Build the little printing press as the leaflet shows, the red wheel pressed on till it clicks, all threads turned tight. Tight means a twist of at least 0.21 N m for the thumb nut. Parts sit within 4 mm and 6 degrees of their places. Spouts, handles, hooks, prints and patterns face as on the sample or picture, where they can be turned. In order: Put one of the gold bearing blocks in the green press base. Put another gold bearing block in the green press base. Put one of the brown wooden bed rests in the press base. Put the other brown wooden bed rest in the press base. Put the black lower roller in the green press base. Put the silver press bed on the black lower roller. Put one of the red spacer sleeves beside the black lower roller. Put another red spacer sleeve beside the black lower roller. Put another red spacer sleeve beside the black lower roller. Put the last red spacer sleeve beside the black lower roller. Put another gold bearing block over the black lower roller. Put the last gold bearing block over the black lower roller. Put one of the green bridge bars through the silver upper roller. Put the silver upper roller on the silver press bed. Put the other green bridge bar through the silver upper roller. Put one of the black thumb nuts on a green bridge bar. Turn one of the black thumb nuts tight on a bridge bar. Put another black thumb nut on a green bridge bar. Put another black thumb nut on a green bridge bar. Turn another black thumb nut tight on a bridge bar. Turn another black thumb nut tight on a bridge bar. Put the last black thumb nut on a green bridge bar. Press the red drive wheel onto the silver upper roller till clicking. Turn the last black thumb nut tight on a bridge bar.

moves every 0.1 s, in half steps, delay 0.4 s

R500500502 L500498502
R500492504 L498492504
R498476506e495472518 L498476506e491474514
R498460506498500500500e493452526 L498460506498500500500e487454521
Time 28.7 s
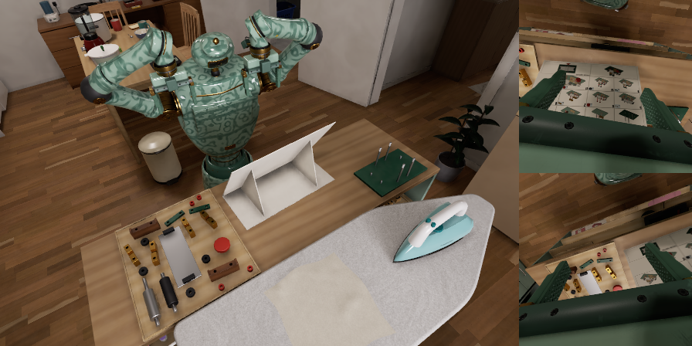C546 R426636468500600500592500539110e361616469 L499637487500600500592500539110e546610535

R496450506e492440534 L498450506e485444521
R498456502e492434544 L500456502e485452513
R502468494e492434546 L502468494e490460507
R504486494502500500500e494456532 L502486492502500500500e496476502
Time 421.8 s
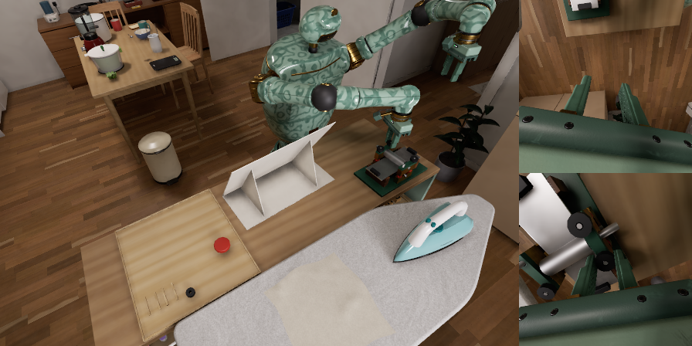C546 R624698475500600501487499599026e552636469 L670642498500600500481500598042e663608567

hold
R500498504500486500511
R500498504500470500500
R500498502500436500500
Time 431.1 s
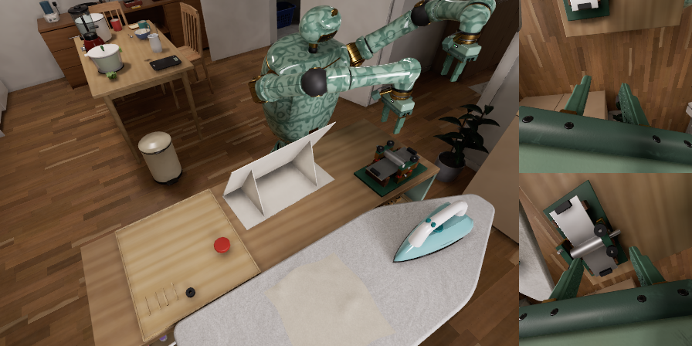C546 R614670470501600500472500596068e543621468 L670642498500600500481500598042e663608567

R412444459500496500500
R416444459500496500500
R420448462500496502500
R430456468500496502500
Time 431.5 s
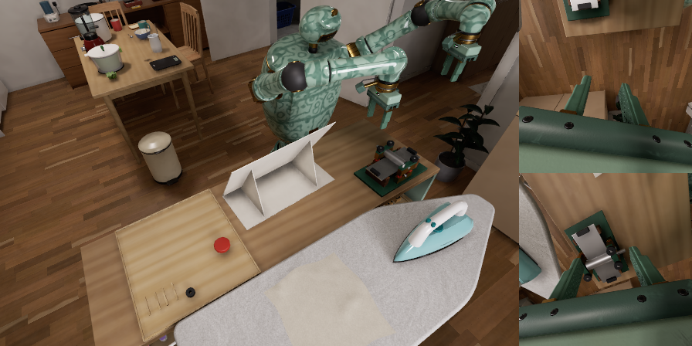C546 R596658461500600500469500595068e526613463 L670642498500600500481500598042e663608567

R447468477
R467478484500498502500
R484490491
hold
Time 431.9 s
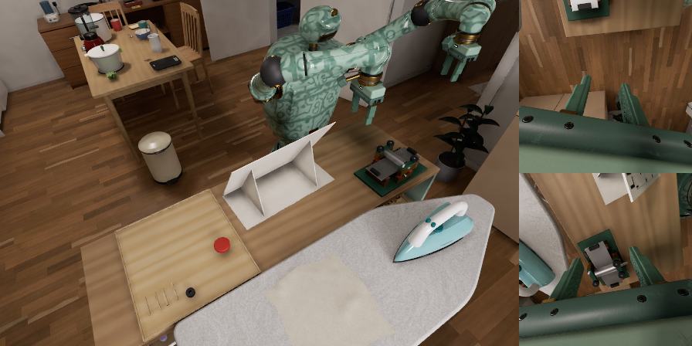C546 R579646453501600500466500594068e509607462 L670642498500600500481500598042e663608567

hold
R500498502
hold
B500498500
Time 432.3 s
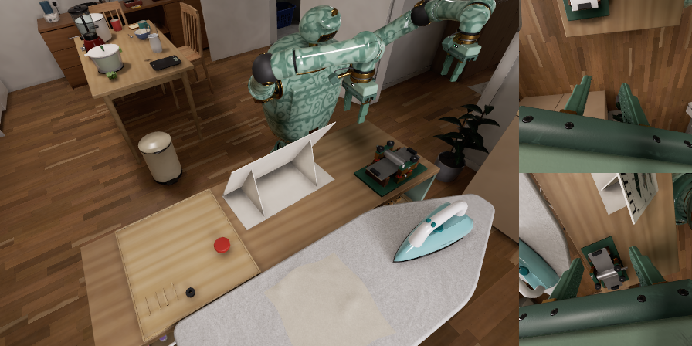C546 R573642450500600500465500594068e503605463 L670642498500600500481500598042e663608567

B500494500
B500489500
B500484500
R496500500 B500479500
B500475500
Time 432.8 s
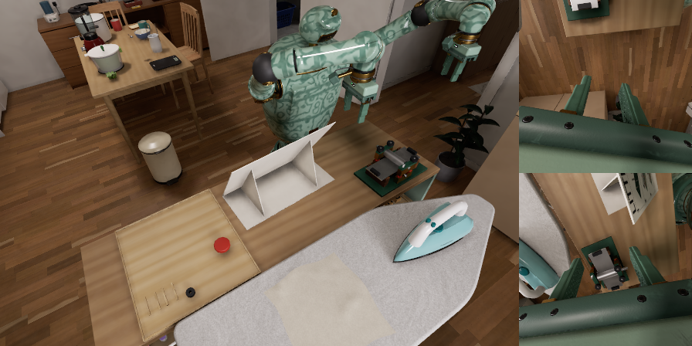C546 R573642450500600500465500594068e503605463 L670642498500600500481500598042e663608567

B500471500
B500468500
B500463500
B500458500
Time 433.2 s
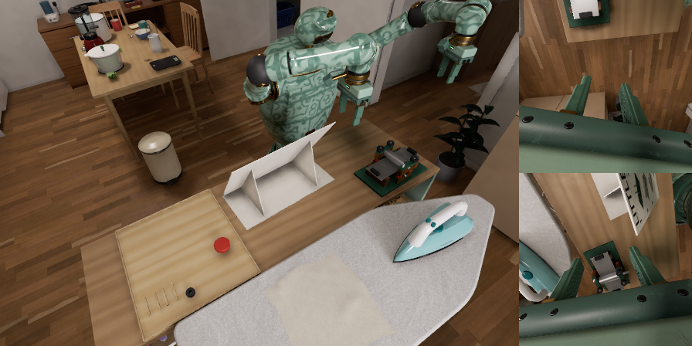C546 R566642446500600500465500594068e495605459 L663642494500600500481500598042e655608562

B500455500
B500452499
B500448499
B500445500
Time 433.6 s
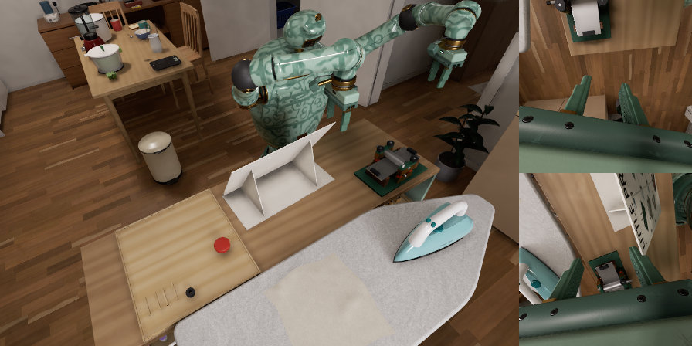C546 R556642440500600500465500594068e486605453 L653642488500600500481500598042e645608557

B500442500
B500439500
B500438500
B500435500
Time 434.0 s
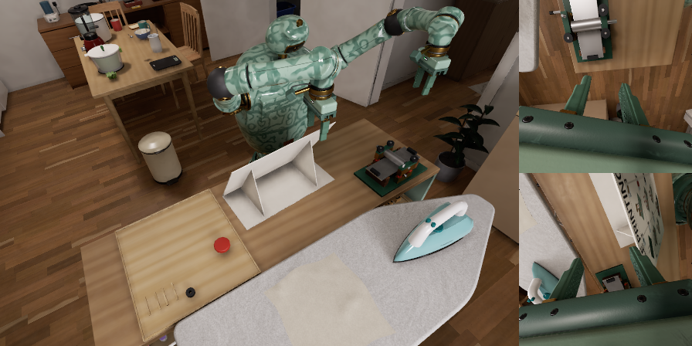C546 R538642430500600500465500594068e468605443 L635642477500600500481500598042e628608547

B500434500
B500432499
B500430499
B501429500
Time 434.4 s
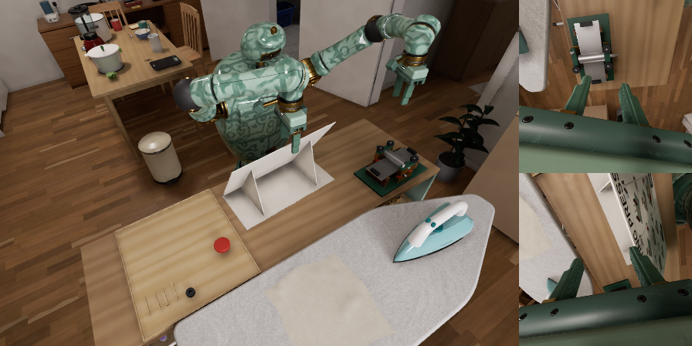C546 R515642417500600500465500594068e446605430 L612642465500600500481500598042e605608534

B501429500
B500430500
B500429500
B500429500
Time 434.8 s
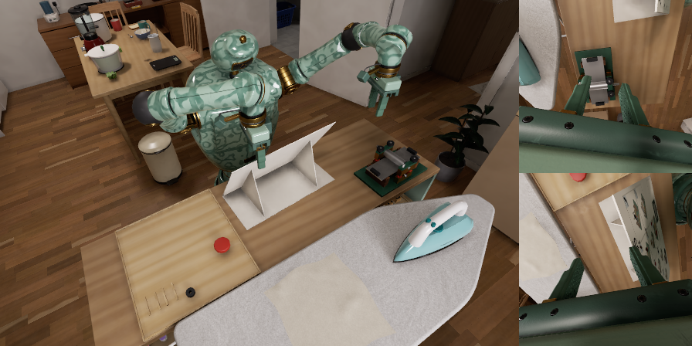C546 R487642401500600500465500594068e414605412 L584642448500600500481500598042e574608515

B500429499
B500431499
B500433500
B500433500
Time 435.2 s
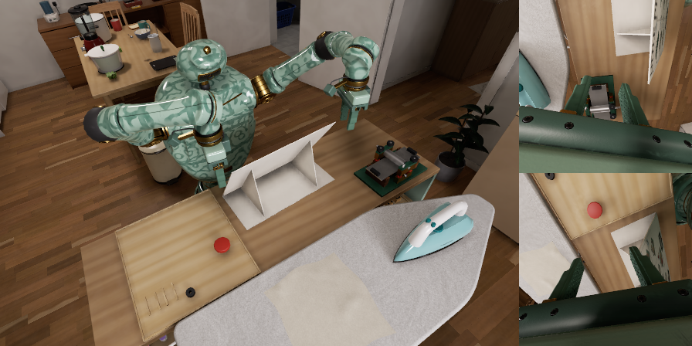C546 R464642388500600500465500594068e395605401 L561642435500600500481500598042e554608504

B500435500
B500437499
B500439500
B500442500
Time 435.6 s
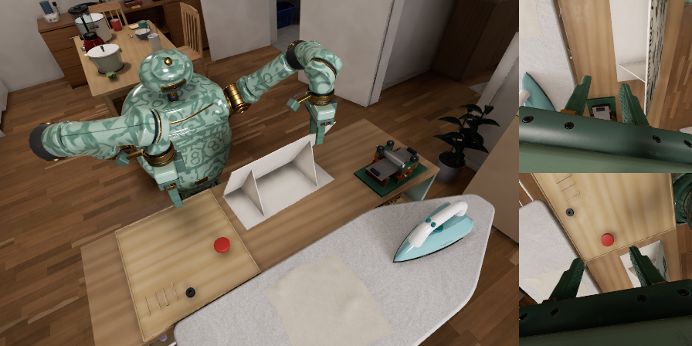C546 R438642373500600500465500594068e369605386 L535642420500600500481500598042e529608489

B500446500
B500448500
B500452500
B500456499
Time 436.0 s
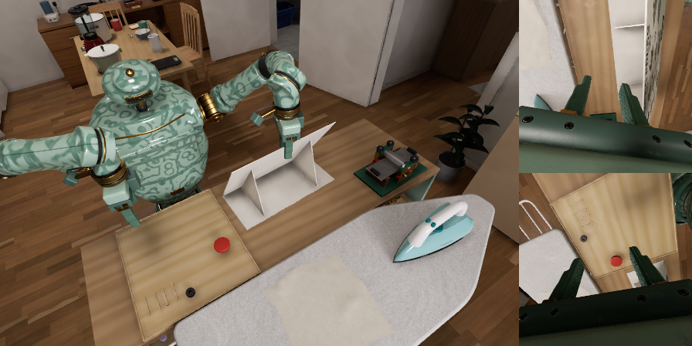C546 R412642358500600500465500594068e340605370 L509642405500600500481500598042e500608473

B500460499
B500463500
B500467500
B500471500
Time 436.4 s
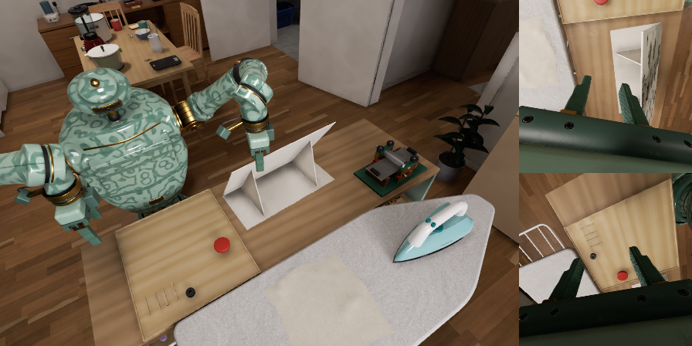C546 R395642348500600500465500594068e326605362 L492642395500600500481500598042e486608465

B500476500
B500480500
B500485500
B500490500
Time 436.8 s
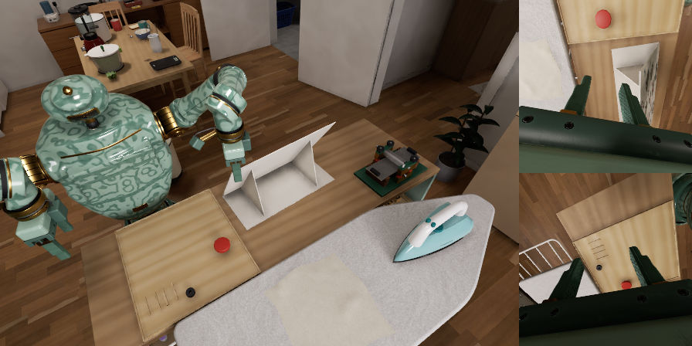C546 R380642339500600500465500594068e309605352 L477642386500600500481500598042e469608455

B500494500
hold
hold
hold
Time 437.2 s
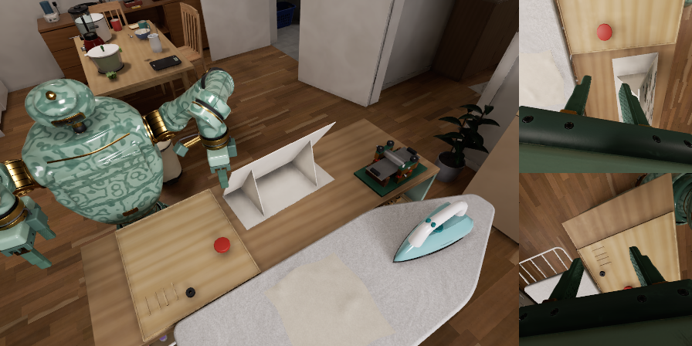C546 R373642335500600500465500594068e303605349 L470642382500600500481500598042e463608452

L492508492500496500500
L481520477500490500500
L468540458500482500500
L457556444500474500500
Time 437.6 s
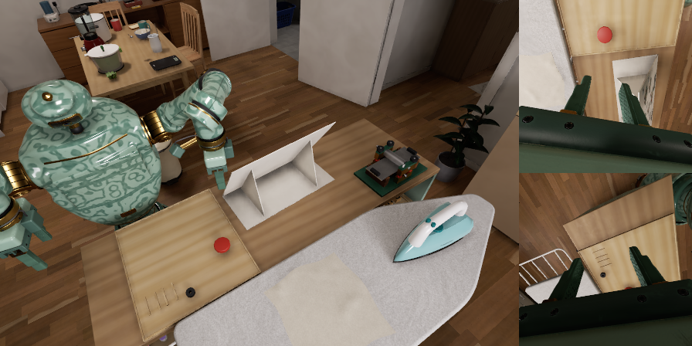C546 R372642335500600500465500594068e303605349 L470642382500600500481500598042e463608452

L452564433500470500500
L448564431500470500500
L446566431500470500500
L448566431498470500500
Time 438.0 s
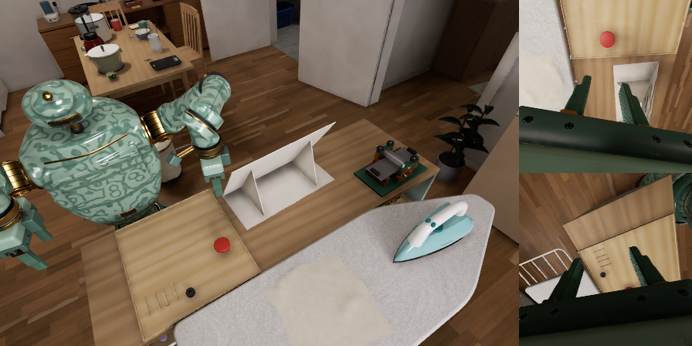C546 R372642335500600500465500594068e303605349 L466647377500600500474500597042e463610448

L450566431498470500500
L448568429498468500500
L450572431498468498500
L451576435498468498500
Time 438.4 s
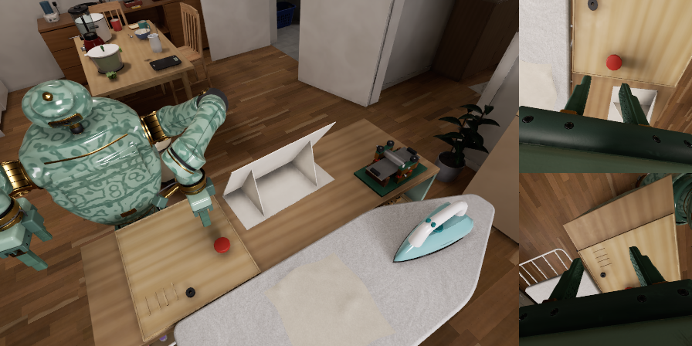C546 R372642335500600500465500594068e303605349 L455661363500600501454499589042e462617434

L459584444498466500500
L466590454498466500500
L481592473498468500500
L493590490498472500500
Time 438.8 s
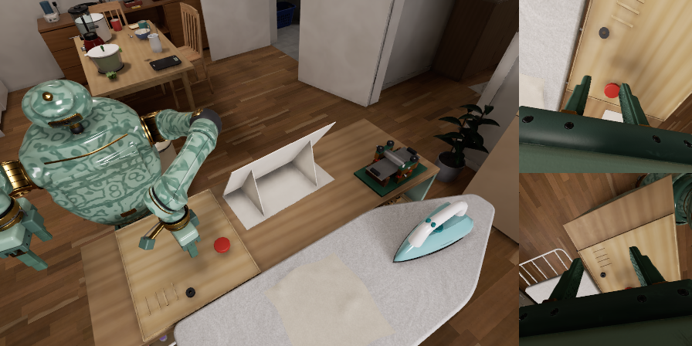C546 R372642335500600500465500594068e303605349 L443678347500600501433500574042e455627417

L500568498500482500500
L500544500
L498524500
L500510502
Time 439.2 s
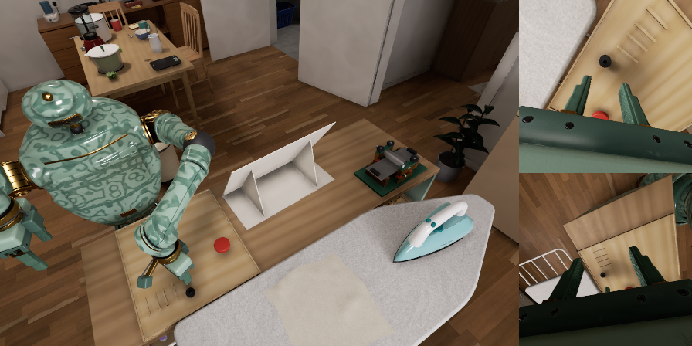C546 R372642335500600500465500594068e303605349 L437694339500600500419500558042e452636410

hold
L500500502
hold
hold
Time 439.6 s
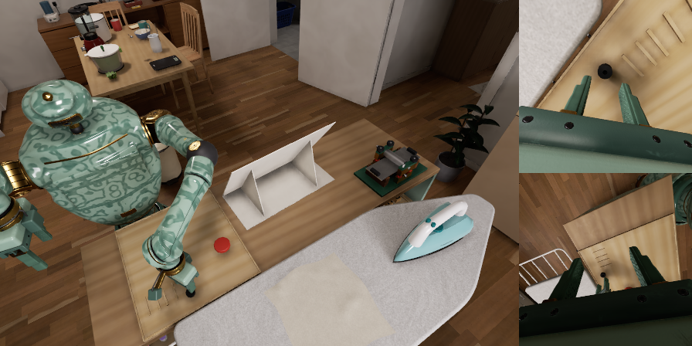C546 R372642335500600500465500594068e303605349 L437706339500600501414500552042e453642409

L500512502
L500528502
L500544502
L500552500
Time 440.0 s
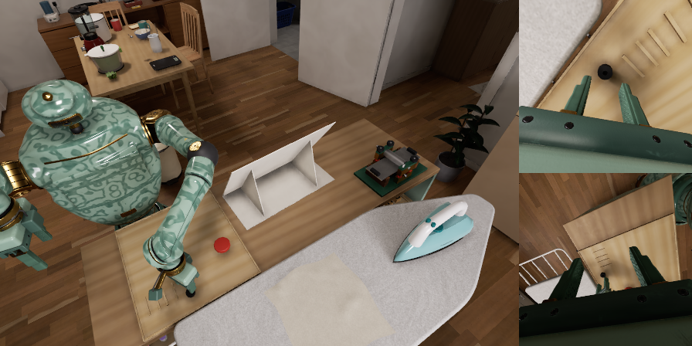C546 R372642335500600500465500594068e303605349 L437706339500600500415500552042e453643409

L500546500
L500534502
L500522502
L500514502
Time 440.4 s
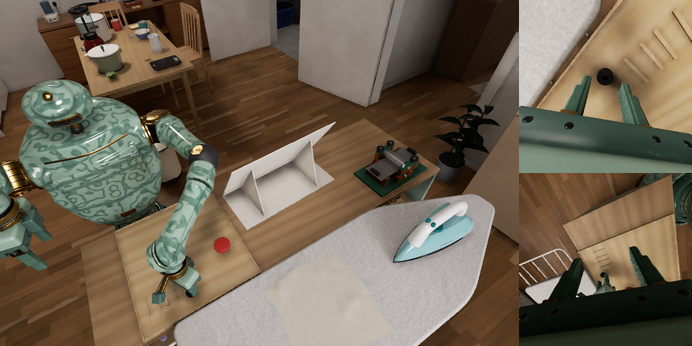C546 R372642335500600500465500594068e303605349 L437715339500600501415500552042e453647409

L500506500
hold
hold
L498498500500500500460
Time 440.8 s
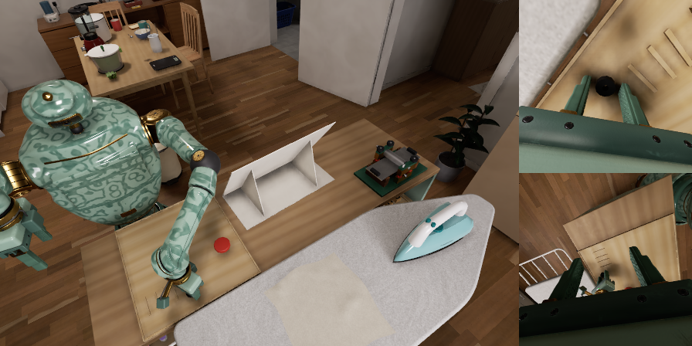C546 R372642335500600500465500594068e303605349 L437720339500600500415500552042e453650408

L500498500500500500460
L500498502500500500467
hold
hold
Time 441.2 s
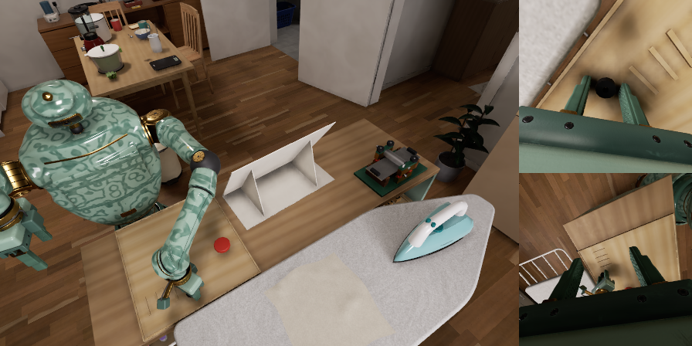C546 R372642335500600500465500594068e303605349 L437721339500600500415500552042e453651408

hold
R512506509500500496500 L500482500
R529514518502500494500 L500462500
R553526529505500488500 L498432502500498500500
R576538540507500484500 L498410502500496500500
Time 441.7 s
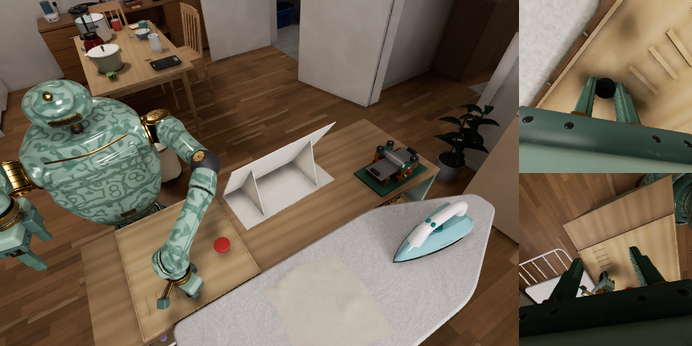C546 R372642335500600500465500594068e303605349 L437721339500600500415500552027e453651408

R586544545507500480500 L502406504500484500500
R592546549507500478500 L509412511500470500500
R592546549507500478500 L530426532500464500500
R592546549507500478500 L551438553500466500500
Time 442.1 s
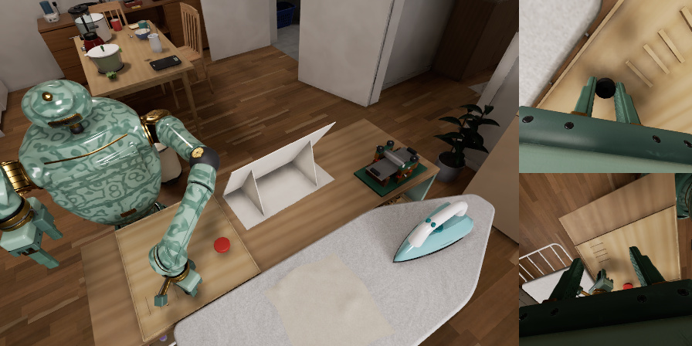C546 R379646338505600501465500594068e306607347 L437713339500600500414500551027e453646409

R592546549507500478500 L567448566502470500500
R592546549507500478500 L572456572502472500500
R592544549507500478500 L574462572502474500500
R592544549507498478500 L576466572502476500500
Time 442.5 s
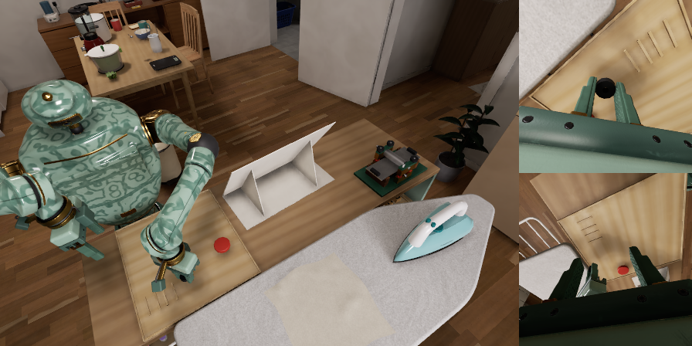C546 R397655348518598507465500594068e316616343 L440695342500600500406500535027e455636413

R590546547507498478500 L576466574500476500500
R590548547507500478500 L576468574500476500500
R590550547509500476500 L576466574502476500500
R586554547509500476500 L576466572502476500500
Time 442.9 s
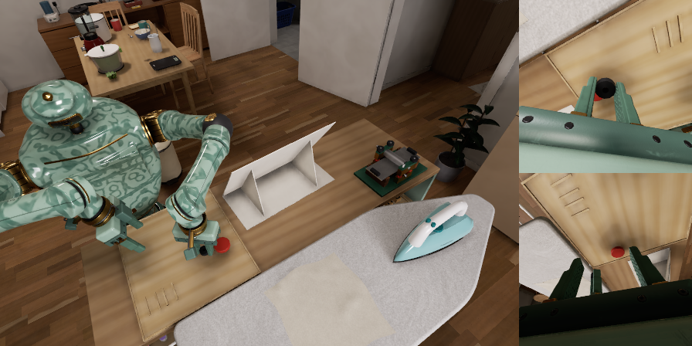C546 R417665358532594512466500594068e327625342 L455685356500600500401500514027e465630428

R576566540509500474500 L578466572500476500500
R564574535510500470500 L578466572500476500500
R541582524510500470500 L576466574502476500500
R515580511509500474500 L574466572502476498500
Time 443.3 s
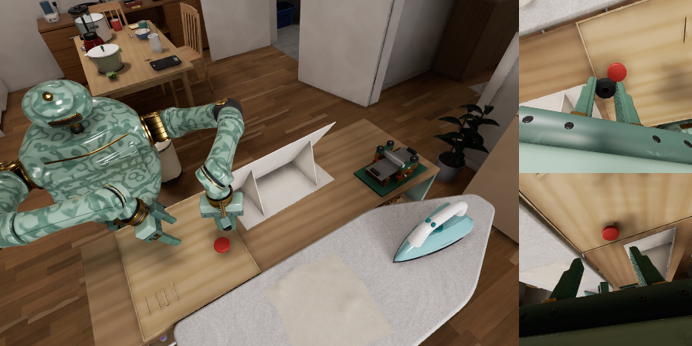C546 R436675368546587517465500594068e339636345 L472678371500600500400500496027e472628444

R502562502505500484500 L571468566500478498500
R498542500502500492500 L565470560500480498500
R500524502 L548478545502486498500
R500512500 L530488530502490500500
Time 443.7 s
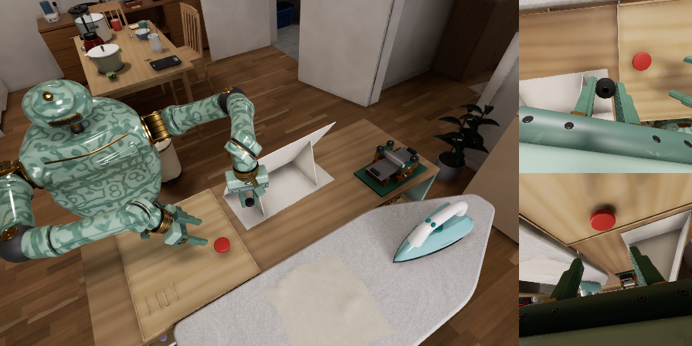C546 R449691375561576523465500594068e344653345 L488671386499600500402499478027e475627457

R498504500 L513494513
hold
hold
hold
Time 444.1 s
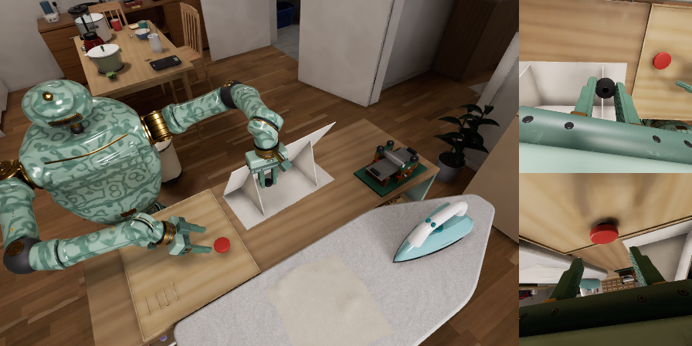C546 R450701375567570525465500594068e342662344 L502665399500600499407500465027e475626465

hold
hold
R498498500 L498498500
hold
hold
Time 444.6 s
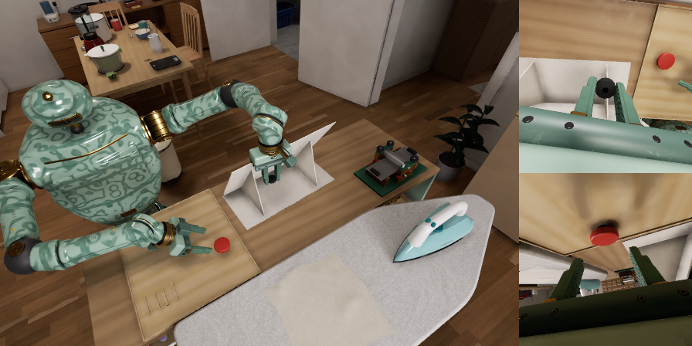C546 R450701375567570525465500594068e342663344 L503664400500600500407500463027e475625465

hold
R512502505
R527506511
R551514521
R563522523498500500500
R547540519
R522554509
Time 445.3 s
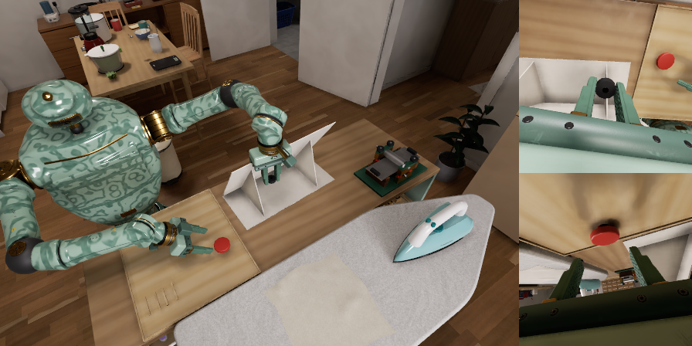C546 R451702375567570525465500594068e343663344 L503664400500600500407500463027e475625465

R506552502
R500538500
R498526502
R498518500
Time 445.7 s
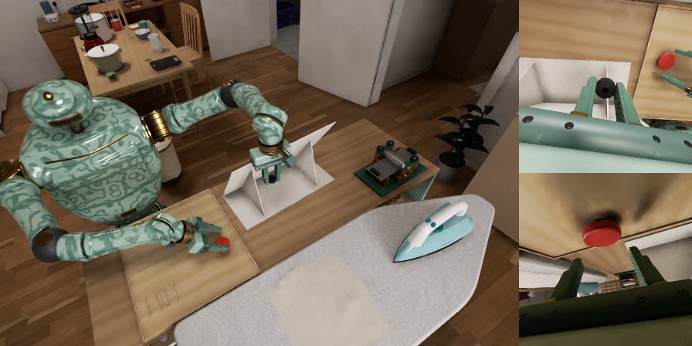C546 R462708379566571525465500594068e352666353 L504664400500600500407500463027e475625465

R498510500
L498500500
hold
R500498502500500500460
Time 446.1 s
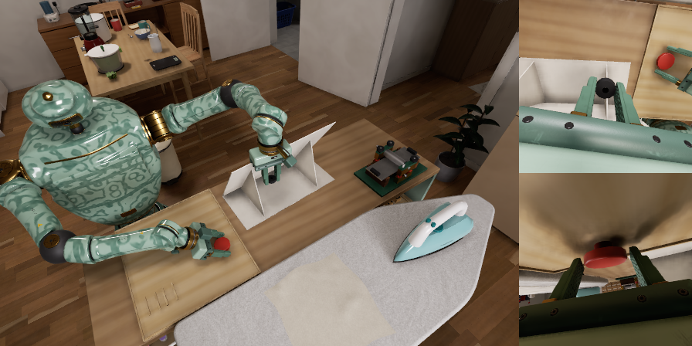C546 R462716379567570525465500594068e353671355 L503664400500600500407500463027e475625465

R500498500500500500460
R500498500500500500460
R498498500500500500490
R498498502500500500490
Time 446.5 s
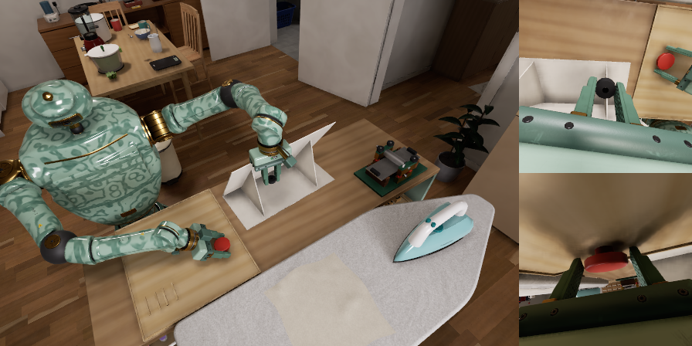C546 R462717379567570525465500594068e353672355 L503664400500600500407500463027e475625465

R498498500500500500490
R500498500
hold
hold
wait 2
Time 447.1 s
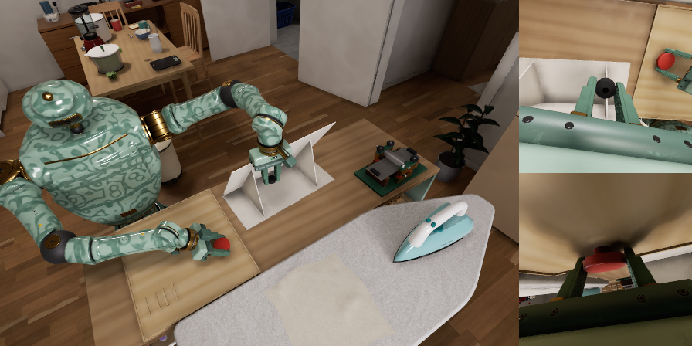C546 R462717379567570525465500594054e353672356 L503664400500600500407500463027e475625465

R498484502
R498464502
R500436500
R500412500498498502500
R494402502495490510500
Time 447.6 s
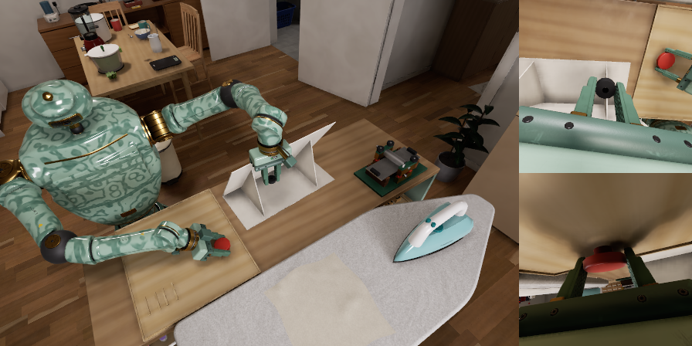C546 R462717379567570525465500594054e353672356 L503664400500600500407500463027e475625465

R486404503493480518500
R470412496491474520500
R453422485489472521500
R433430472489474521500
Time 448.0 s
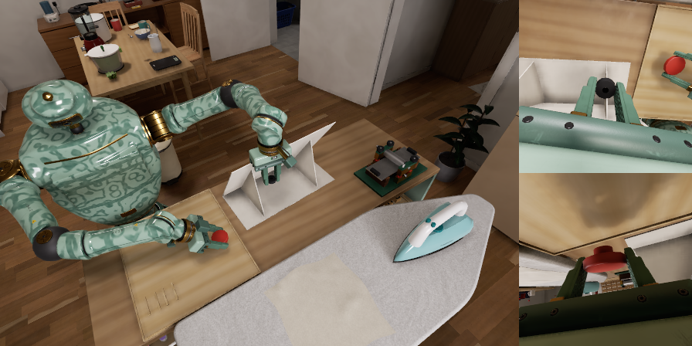C546 R462702379565571525464500593054e353665354 L503664400500600500407500463027e475625465

R418438464489476519500
R410448457489478517500
R408454453487478515500
R406456453487478515500
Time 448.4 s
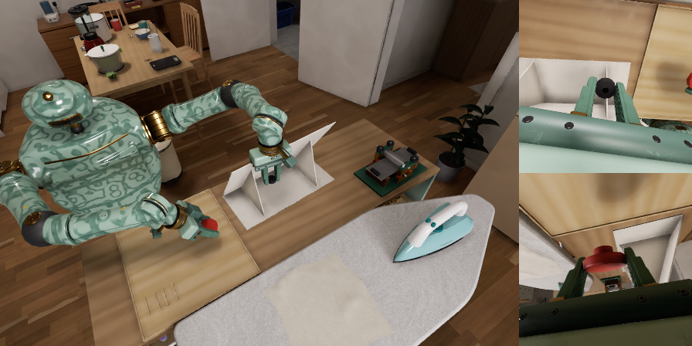C546 R454685377549582530447500585054e355649356 L503664400500600500407500463027e475625465

R404458451487480515500
R406460451489480515500
R404460451487480513500
R404460451487480513500
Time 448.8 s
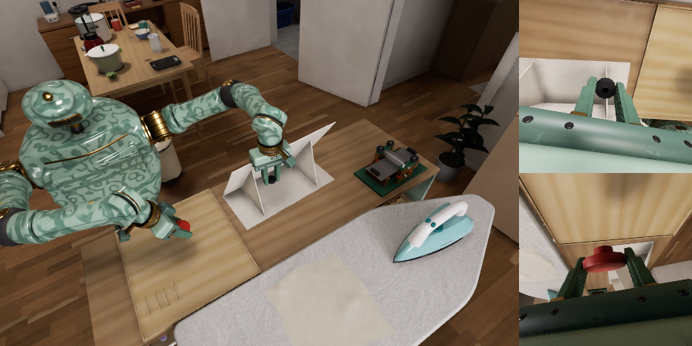C546 R433672367533590529432501574054e343635348 L503664400500600500407500463027e475625465

R405460449485480513500
R407460449485480513500
R407458449485480511500
R407458449485480511500
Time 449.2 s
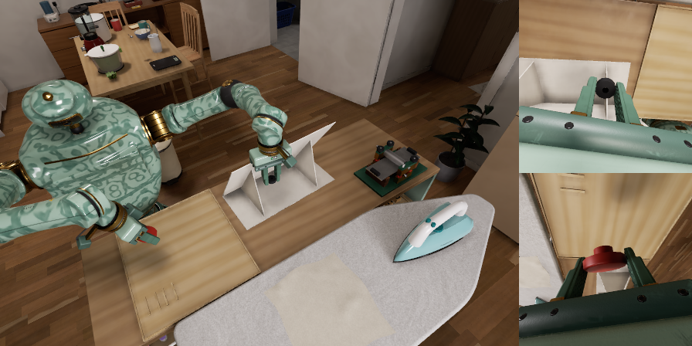C546 R416665358522594525423501564054e334628345 L503664400500600500407500463027e475625465

R405458447483480511500
R407458447483482511500
R409460449483482509500
R414462451484482507500
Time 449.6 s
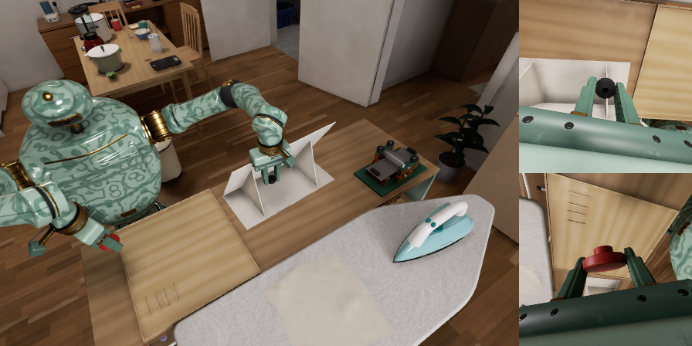C546 R395655347510598517414500551054e318617343 L503664400500600500407500463027e475625465

R422466458486484507500
R444476469490488505500
R465486478494492504500
R485494487
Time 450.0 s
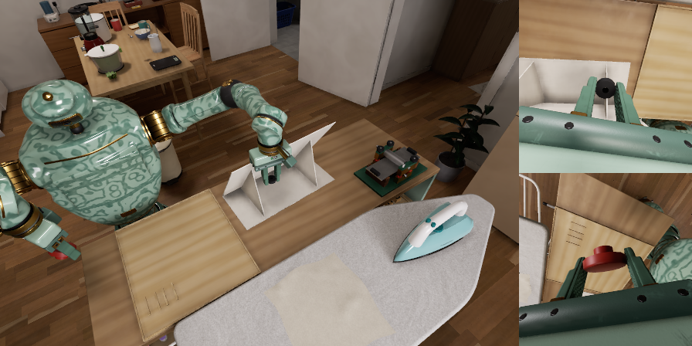C546 R378647337504600507408500540054e308611345 L503664400500600500407500463027e475625465

R494498496
R498500500498500500500
hold
hold
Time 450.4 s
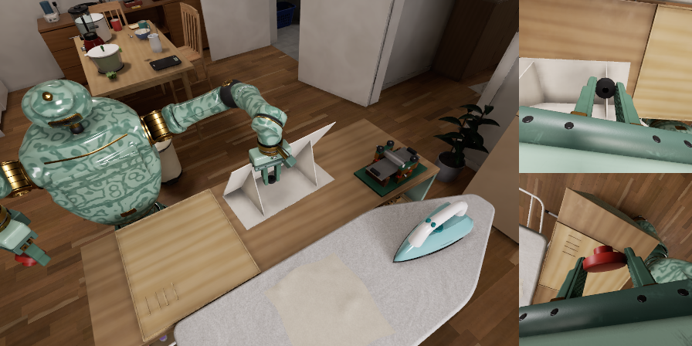C546 R368642332500600501405500532054e299607347 L503664400500600500407500463027e475625465

hold
B500502500
B500505500
B500509500
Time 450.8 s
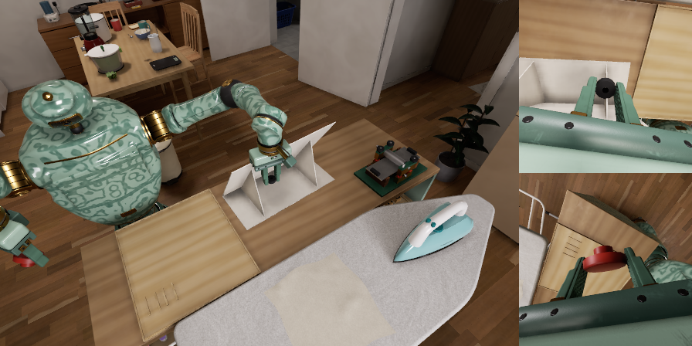C546 R368642331500600500405500532054e299606347 L503664400500600500407500463027e475625465

B500513500
B500517500
B500521500
B500525500
B500528500
